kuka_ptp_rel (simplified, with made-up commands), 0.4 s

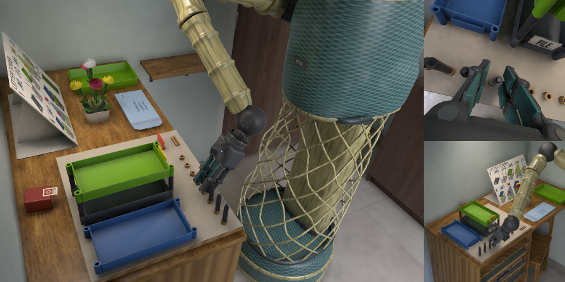R joints 108 2 55 110 63 66 123, 662 167 65, 54 -4 -84, -8 -100 0, 27. Torso joints 774. Base. Camera 1110 805 838, -46 -64 -62, -85 52 8

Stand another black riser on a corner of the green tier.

PTP_REL {A1 -0.11, A2 0.03, A3 -0.10, A4 -0.06, A5 -0.14, A6 -0.08, A7 0.02}
